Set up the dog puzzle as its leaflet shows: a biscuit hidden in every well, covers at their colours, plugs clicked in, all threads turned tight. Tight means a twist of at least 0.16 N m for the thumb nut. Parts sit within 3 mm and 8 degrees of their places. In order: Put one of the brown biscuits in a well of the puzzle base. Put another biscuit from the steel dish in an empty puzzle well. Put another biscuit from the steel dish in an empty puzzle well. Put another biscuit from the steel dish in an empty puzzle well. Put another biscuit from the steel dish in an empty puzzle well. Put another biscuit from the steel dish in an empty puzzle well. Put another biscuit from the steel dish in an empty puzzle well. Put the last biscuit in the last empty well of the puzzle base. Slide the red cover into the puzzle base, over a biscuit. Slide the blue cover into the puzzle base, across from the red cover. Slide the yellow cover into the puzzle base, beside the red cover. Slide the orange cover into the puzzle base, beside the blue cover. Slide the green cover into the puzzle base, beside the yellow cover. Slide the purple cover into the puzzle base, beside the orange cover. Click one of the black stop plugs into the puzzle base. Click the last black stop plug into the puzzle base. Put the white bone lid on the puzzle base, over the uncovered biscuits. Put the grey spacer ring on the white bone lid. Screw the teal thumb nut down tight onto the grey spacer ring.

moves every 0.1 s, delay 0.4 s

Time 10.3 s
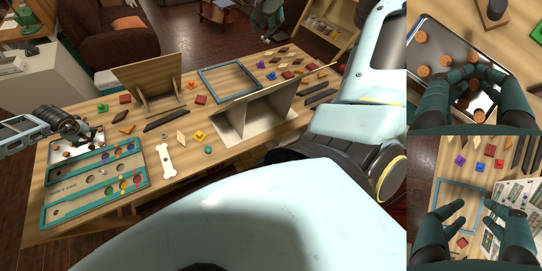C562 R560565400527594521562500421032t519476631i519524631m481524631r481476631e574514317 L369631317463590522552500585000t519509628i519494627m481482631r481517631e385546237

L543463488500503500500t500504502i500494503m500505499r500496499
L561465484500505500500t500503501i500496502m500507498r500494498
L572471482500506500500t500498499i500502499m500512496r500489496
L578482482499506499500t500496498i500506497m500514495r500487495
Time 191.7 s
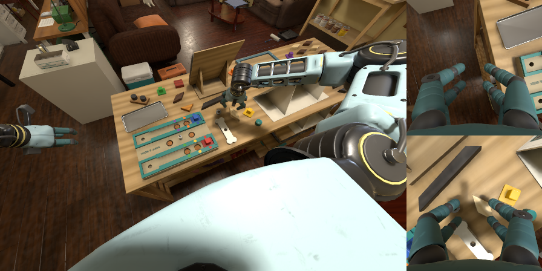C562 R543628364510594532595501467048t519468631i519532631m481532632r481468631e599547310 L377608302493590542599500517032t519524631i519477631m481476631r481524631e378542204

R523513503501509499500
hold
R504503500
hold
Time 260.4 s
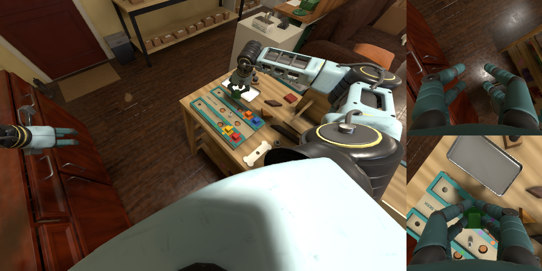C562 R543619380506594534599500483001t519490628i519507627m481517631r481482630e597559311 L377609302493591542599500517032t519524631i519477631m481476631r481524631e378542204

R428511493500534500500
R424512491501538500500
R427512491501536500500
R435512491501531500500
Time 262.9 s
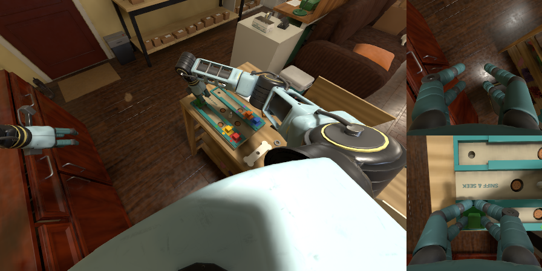C562 R499630375527594522563500422001t519490628i519507627m481517631r481482630e551574324 L377609302493591542599500517032t519524631i519477631m481476631r481524631e379542203

R498503496500500500500
R499502497498500503500
R500502499496500505500
R503503501494500507500
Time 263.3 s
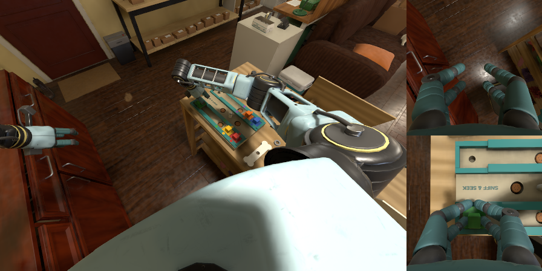C562 R499632375535589529564500423001t519490628i519507627m481517631r481482630e548575324 L377609302493591542599500517032t519524631i519477631m481476631r481524631e379542204

R504505502494500508500
R504505501495500506500
R504504499
R505502496
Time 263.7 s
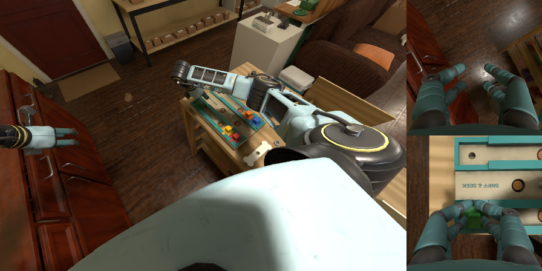C562 R498633374532591527564500423001t519490628i519507627m481517631r481482630e549575324 L377609302493591542599500517032t519524631i519477631m481476631r481524631e378542203

R507501493
R509501490
R510501489
R508501492
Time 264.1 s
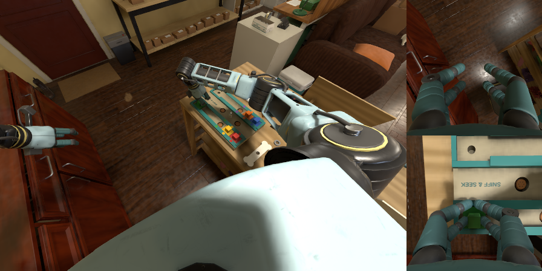C562 R499634375526594522564500423001t519490628i519507627m481517631r481482631e551576323 L377609302493591542599500517032t519524631i519477631m481476631r481524631e378542203

R505501495500500500500
hold
hold
hold
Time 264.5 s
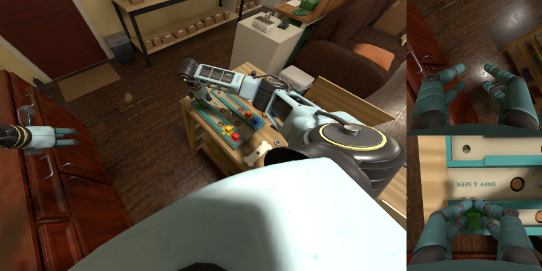C562 R502634372526594522564500423001t519490628i519507627m481517631r481482631e555576323 L377609302493590542599500517032t519524631i519477631m481476631r481524631e378542204

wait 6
R508500491
R515499482
R525499470
R533499460
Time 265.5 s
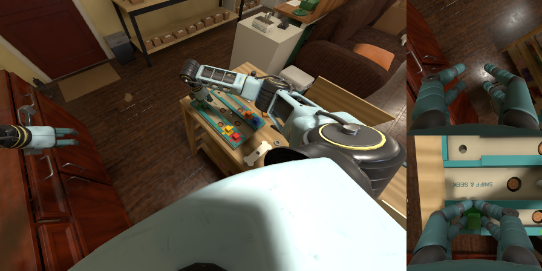C562 R502634372526594522564500423001t519490628i519507627m481517631r481482631e556576323 L377609302493590542599500517032t519524631i519477631m481476631r481524631e378542204

R538500454
R540500452
R535499458499501499500
R530500464
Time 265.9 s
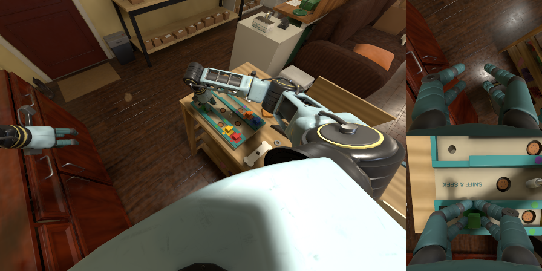C562 R509634364525594522564501423001t519490628i519507627m481517631r481482631e565577321 L377609302493591542599500517032t519524631i519477631m481476631r481524631e379542203

R524500471m500494498
R518500479
R513501485499500499500
R509501490
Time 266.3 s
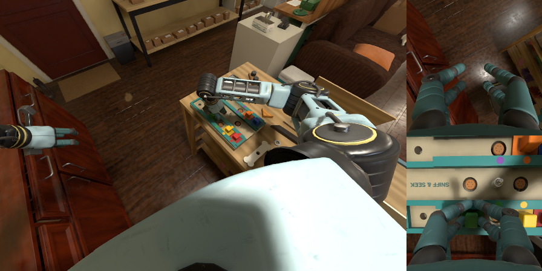C562 R520634350526594523564501423001t519490628i519507627m481514629r481478632e580575317 L377609302493591542599500517032t519524631i519477631m481476631r481524631e379542203

hold
R504500496
hold
hold
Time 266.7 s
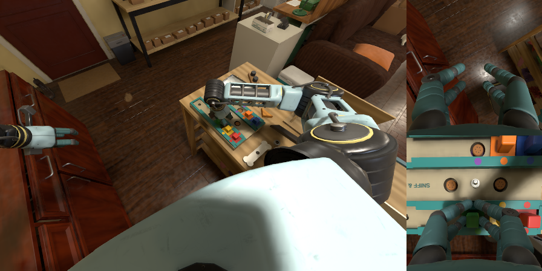C562 R524634344526594522564500423001t519490628i519507627m481514630r481479632e584574315 L377609302493591542599500517032t519524631i519477631m481476631r481524631e378542204

hold
Rm500491497
hold
hold
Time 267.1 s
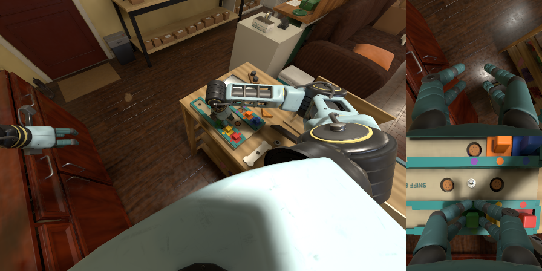C562 R525634343526594522564500423001t519490628i519507627m481514630r481479632e585574315 L377609302493591542599500517032t519524631i519477631m481476631r481524631e378542204

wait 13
Rt500499500i500502500m500493497r500513495
Rt500491502i500510503m500502500r500504498
Rt500482503i500520504m500512501r500493499
Rt500481503i500522504m500516502r500488500
Rt500487501i500516502m500515501r500488500
Rm500508500r500493500
Rm500505500
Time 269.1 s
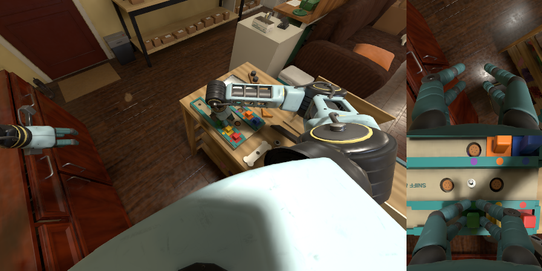C562 R525634343527594522564500423019t519481630i519516629m481519630r481479631e585574315 L377609302493591542599500517032t519524631i519477631m481476631r481524631e378542204

Rm500505500
Rm500505500
Rm500506500
hold
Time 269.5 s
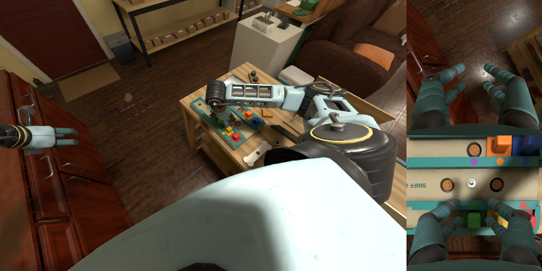C562 R525634343527594522564500423047t519468631i519532631m481529630r481468631e585574314 L377609302493591542599500517032t519524631i519477631m481476631r481524631e378542204

Rm500507501
R501496499m500507501
R501486498m500508501
R507474502500503500500
R520463509500511500500
R535458517500520500500m500502500
R548460524500528500500m500497500
R554465528500531500500m500496500
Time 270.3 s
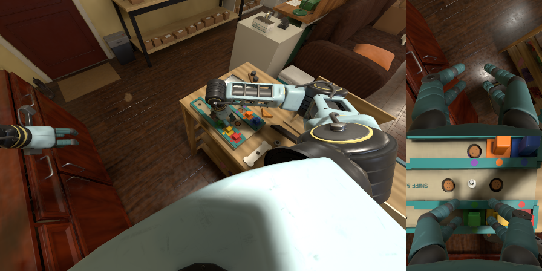C562 R526630343527594521563500422047t519468631i519532631m481534631r481468631e586572315 L377609302493591542599500517032t519524631i519477631m481476631r481524631e378542204

R552470527500529500500
R545476523500523499500
R534482517501516499500
R523488511501510499500m500499500
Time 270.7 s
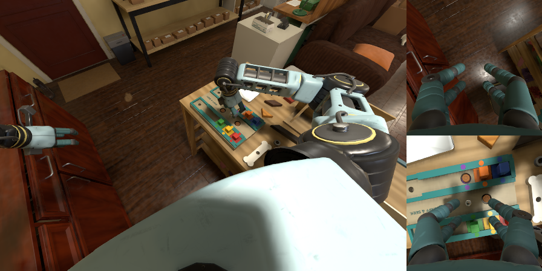C562 R539617351531594513540500408048t519468631i519532631m481534631r481468631e593565313 L377609302493591542599500517032t519524631i519477631m481476631r481524631e378542204

R513493505
hold
hold
R500499499500500500500
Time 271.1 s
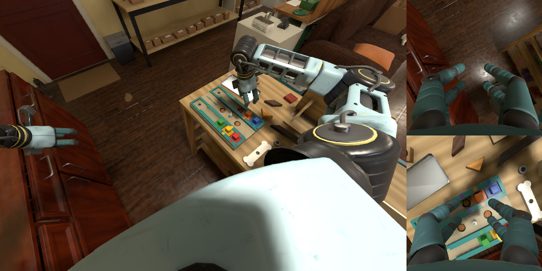C562 R552611357533594506518500402048t519468631i519532631m481533631r481468631e597560311 L377609302493591542599500517032t519524631i519477631m481476631r481524631e378542204

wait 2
R501500499 B496499498
B488496495
B478493491
B468490487
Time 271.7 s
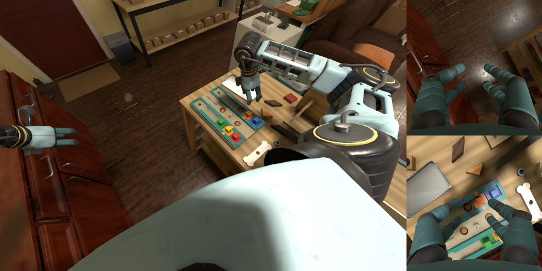C562 R553610358534594506517500401048t519468631i519532631m481533631r481468631e597559310 L377609302493591542599500517032t519524631i519477631m481476631r481524631e378542204

B459488483
B452486479
B446484477
B441483475
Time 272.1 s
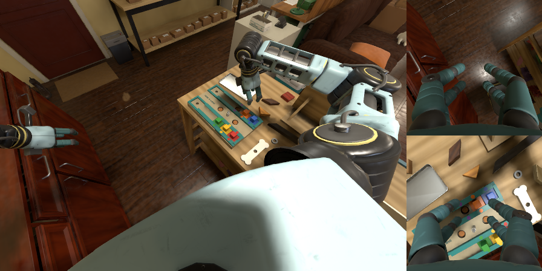C562 R554610357534594506517500401048t519468631i519532631m481532631r481468631e601559306 L378609301493591542599500517032t519524631i519477631m481476631r481524631e381542201

B437482473
B435481472
B435481472
B436481473
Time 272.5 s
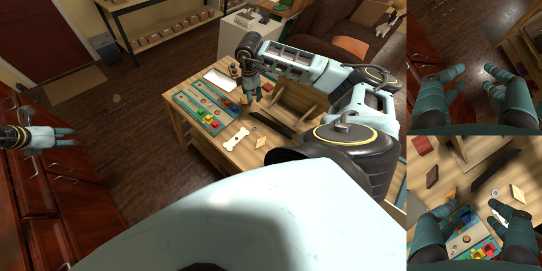C562 R553610358534594506517500401048t519468631i519532631m481533631r481468631e601559306 L377609302493591542599500517032t519524631i519477631m481476631r481524631e381542202

B438482474
B441483475
B446484477
B453486480
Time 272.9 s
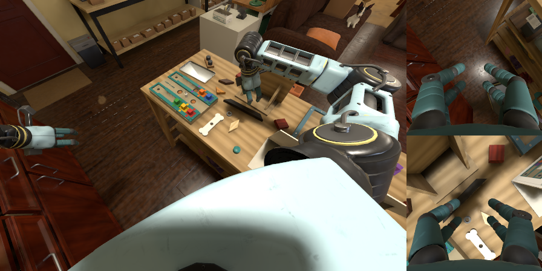C562 R553610358534594506517500401048t519468631i519532631m481533631r481468631e600559307 L377608302493590542599500517032t519524631i519477631m481476631r481524631e380542203

B461488483
B469491487
B478493491
B488496495
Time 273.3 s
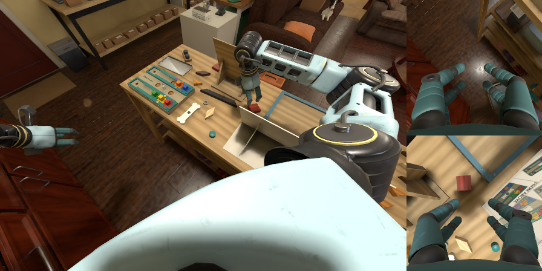C562 R553610358534594506517500401048t519468631i519532631m481533631r481468631e599560309 L377608302493590542599500517032t519524631i519477631m481476631r481524631e379542204

B495497494
B492494483
R499500500 B484487466
B475482451
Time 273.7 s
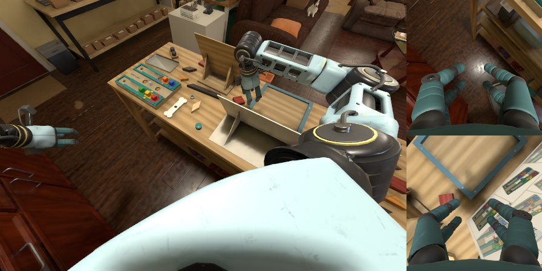C562 R553610359534594506517500401048t519468631i519532631m481533631r481468631e596560311 L376608302492590542599500517032t519524631i519477631m481476631r481524631e377542205

B471479442
B470478441
B473480447
B480485460
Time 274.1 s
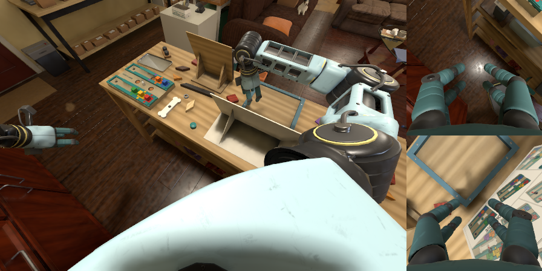C562 R554610357535594506517500401048t519468631i519532631m481532631r481468631e605559306 L378610301494591542599499517032t519524631i519477631m481476631r481524631e383542204

B490492478
hold
hold
hold
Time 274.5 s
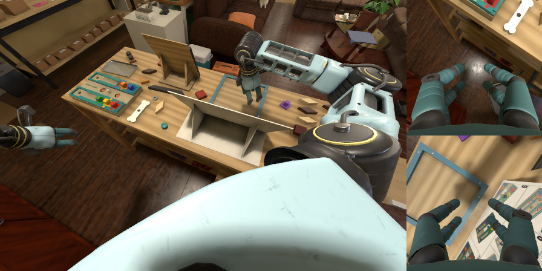C562 R552610358533594506517500401048t519468631i519532631m481532631r481468631e597560309 L376608302492590542599501517032t519524631i519477631m481476631r481524631e376542205

hold
hold
hold
hold
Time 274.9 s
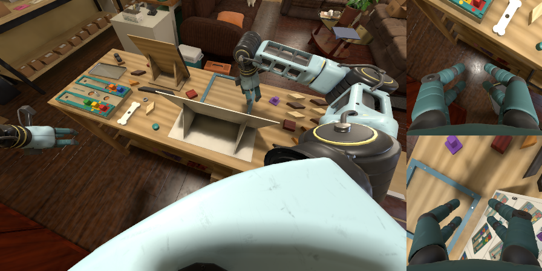C562 R553610358534594506517500401048t519468631i519532631m481532631r481468631e598560310 L377609302493591542599500517032t519524631i519477631m481476631r481524631e379542204

hold
R508503504500498500500
R519506509500496500500
R536512517500491500500
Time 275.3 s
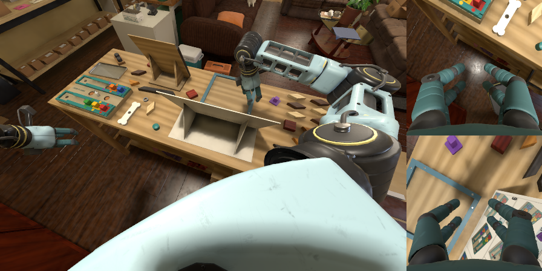C562 R553610358534594506517500401048t519468631i519532631m481532631r481468631e597559310 L377608302493590542599500517032t519524631i519477631m481476631r481524631e378542204

R548517524500487500500
R557521530500482500500
R562522533501479500500
R565522535501477500500
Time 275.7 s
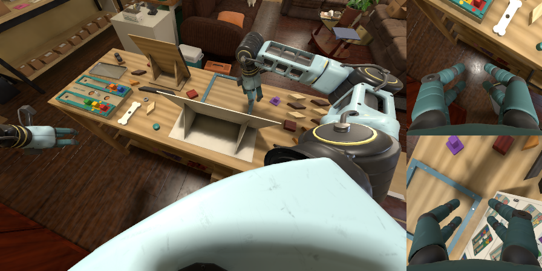C562 R557611360534594507519500402048t519468631i519532631m481532631r481468631e600558308 L377609302493591542599500517032t519524631i519477631m481476631r481524631e378542204

R566523535501476500500
R566523535502476500500
R564522534502477500500
R558522530502480499500
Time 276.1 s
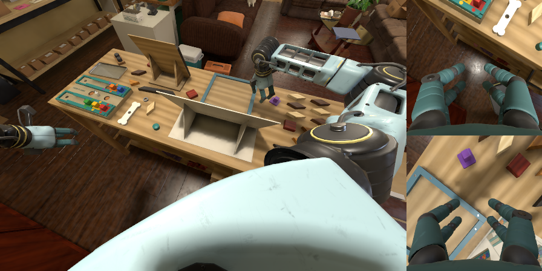C562 R575619370531594512539499408048t519468631i519532631m481532631r481468631e605553303 L377609302493590542599500517032t519524631i519477631m481476631r481524631e378542204

R549521525502484499500
R535521518502489499500
R522518511501492499500
R512512505
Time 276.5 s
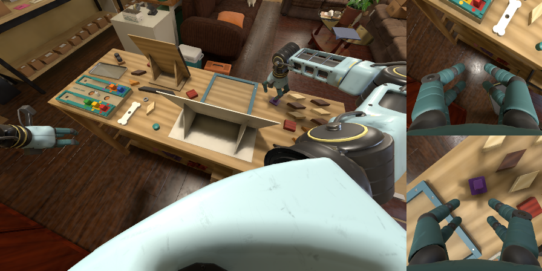C562 R598628384526594520564499423048t519468631i519532631m481532631r481468631e605553302 L377609302493590542599500517032t519524631i519477631m481476631r481524631e378542204

R505506501501498500500
hold
R500500499
hold
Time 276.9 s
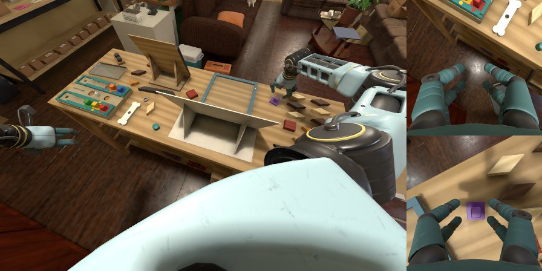C562 R607634389524594523571499430048t519468631i519532631m481532631r481468631e603557304 L377609302493591542599500517032t519524631i519477631m481476631r481524631e378542204

hold
hold
hold
hold
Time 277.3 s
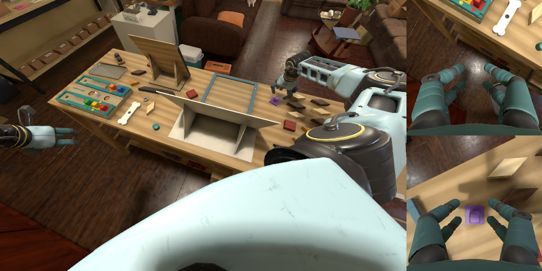C562 R608635389524594524572500431048t519468631i519532631m481532631r481468631e603557304 L377609302493591542599500517032t519524631i519477631m481476631r481524631e378542204

R499498498
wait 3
R500508497t500506500i500494500m500494500r500506500
R500517496t500512500i500488500m500488500r500512500
R500520497500499500500t500512500i500488500m500487500r500512500
R500516498t500512500i500487500m500487500r500512500
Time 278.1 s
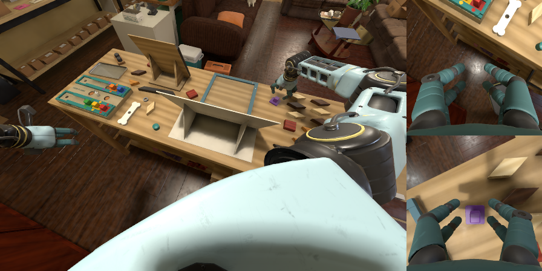C562 R608635389524594524572500431048t519468631i519532631m481532631r481468631e603557304 L377609302493591542599500517032t519524631i519477631m481476631r481524631e378542204

R499509498t500511500i500489500m500488500r500512500
Rt500503499i500495498m500495498r500504499
R500501498t500503498i500494497m500491496r500508497
Rt500504497i500491496m500487494r500512495
